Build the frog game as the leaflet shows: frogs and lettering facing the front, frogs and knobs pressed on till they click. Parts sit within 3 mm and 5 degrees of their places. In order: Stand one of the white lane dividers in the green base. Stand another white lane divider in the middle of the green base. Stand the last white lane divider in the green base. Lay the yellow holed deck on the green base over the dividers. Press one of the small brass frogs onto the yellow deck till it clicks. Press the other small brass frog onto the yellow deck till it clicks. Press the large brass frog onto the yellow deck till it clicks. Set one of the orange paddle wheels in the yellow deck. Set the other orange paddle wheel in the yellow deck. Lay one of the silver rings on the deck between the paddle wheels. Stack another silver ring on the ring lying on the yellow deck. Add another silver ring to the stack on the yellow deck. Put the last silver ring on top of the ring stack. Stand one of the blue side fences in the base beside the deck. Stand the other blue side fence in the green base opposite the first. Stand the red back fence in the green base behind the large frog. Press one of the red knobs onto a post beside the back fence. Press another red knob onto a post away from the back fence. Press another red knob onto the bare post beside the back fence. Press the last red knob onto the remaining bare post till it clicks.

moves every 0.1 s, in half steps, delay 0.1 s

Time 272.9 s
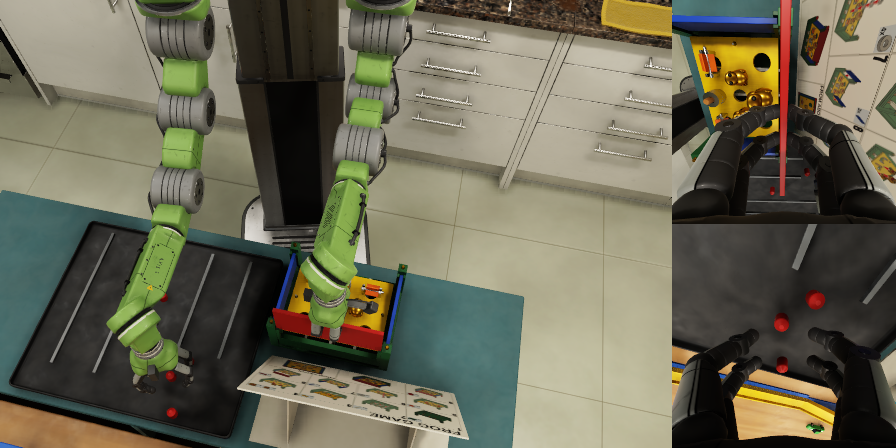C560 R405826343503599487598500519054t518465646i518535647m482536647r482465647e414768428 L494791360500600501476501403001t519508646i518491645m482491646r482508646e509743434

hold
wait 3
R498520502t500505500i500494500m500494500r500506500 L502524502t500485492i500524487m500525486r500475486
R498540502t500511500i500489500m500489500r500511500 L502548502t500499500i500501500m500501500r500499500
R498540504t500512500i500488500m500488500r500512500 L500558502t500501500i500499500m500499500r500501500
R500524502498500502500t500512500i500488500m500488500r500512500 L500550502t500501500i500499500m500499500r500501500
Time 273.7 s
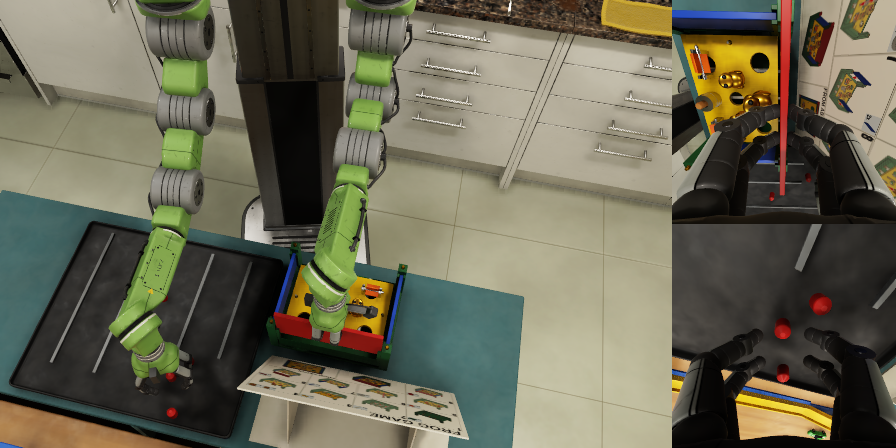C560 R405833343503599487598500519036t518474647i518527647m482527647r482473647e413769428 L494800360500600501476501403005t519510647i518489646m482489647r482510647e509748434

R500510502t500512500i500487500m500488500r500512500 L500530504t500501499i500499499m500499499r500501499
R500502504t500512500i500487500m500488500r500512500 L502510504t500502499i500498499m500498499r500502499
Rt500502499i500496499m500497499r500504499 L502498504t500509500i500491500m500491500r500510500
Rt500506497i500490495m500491496r500510496 L500492504t500515501i500485501m500486500r500515500
Rt500512494i500481491m500484492r500516492 L500484502t500518501i500482501m500483500r500518500
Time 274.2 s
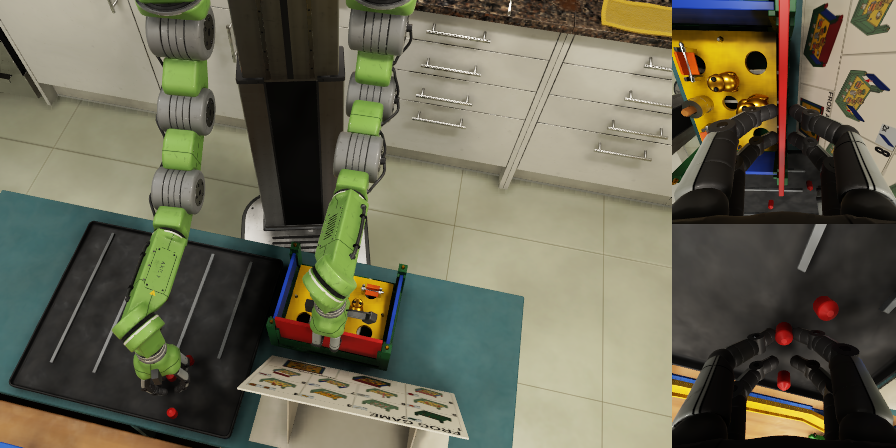C560 R405834343502599487598501519016t518484646i518516647m482514646r482486646e413770428 L494803360500600501476501403021t519519646i518481646m482482647r482518647e509750435

Rt500516493i500478490m500480491r500520491 L502474502t500518500i500481500m500482500r500518500
Rm500486494r500514494 L508458503t500513500m500486500r500514500
R504492504500502500500t500516493i500478490 L523448508500496500500i500492500m500491500r500509500
R515472509500512500500m500489495 L562464516502486500500
R532452517498524500500 L601490524502478500500
